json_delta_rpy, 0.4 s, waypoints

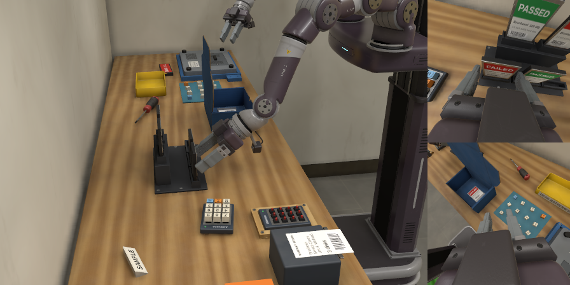R 490 -282 1037, 47 59 -66, 78 -62 0, 34. L 652 417 891, 79 1 -62, 2 -100 1, 79. Base. Camera 715 1567 1496, -8 -90 -44, -100 10 -2

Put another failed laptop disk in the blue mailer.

{"right": {"position": {"x": 0.0, "y": 0.2, "z": 0.0}, "rotation": {"roll": 0.3, "pitch": 0.3, "yaw": 0.1}}, "left": {"position": {"x": 9.3, "y": -0.1, "z": -7.2}, "rotation": {"roll": 0.4, "pitch": 0.2, "yaw": -0.2}, "grip": 0.59}, "base": {"forward": -0.1, "left": 0.1, "turn_left": 0.0}}
